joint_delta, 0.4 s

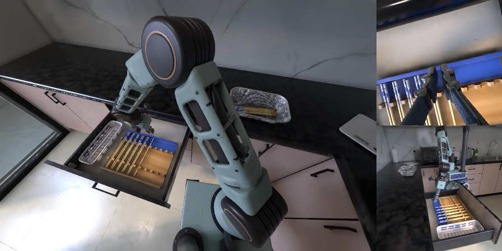R joints -45 40 19 102 -44 41 101, 358 421 739, 28 -4 -96, -13 -99 0, 10. Torso joints 223. Base. Camera -8 146 1349, 58 8 -81, 14 -99 0

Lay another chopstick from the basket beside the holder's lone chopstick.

R651371599541596555211524 B500500500
